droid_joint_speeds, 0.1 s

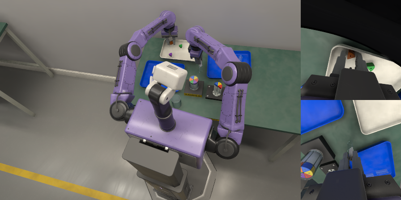R joints 132 -4 47 74 -11 -88 -12, 520 14 103, 0 -9 -100, 100 -3 0, 12. L joints 113 14 33 50 -13 -86 56, 662 238 25, 0 0 -100, 28 -96 0, 28. Torso joints 591. Base. Camera -252 -227 1257, 35 31 -88, 37 -91 -17

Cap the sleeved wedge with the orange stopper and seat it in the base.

[-0.08, 0.05, -0.04, 0.13, -0.15, 0.28, -0.08, 0.92, -0.01, 0.01, 0.00, -0.02, 0.00, 0.00, -0.02, 0.91, 0.000, 0.000, 0.000, 0.00]
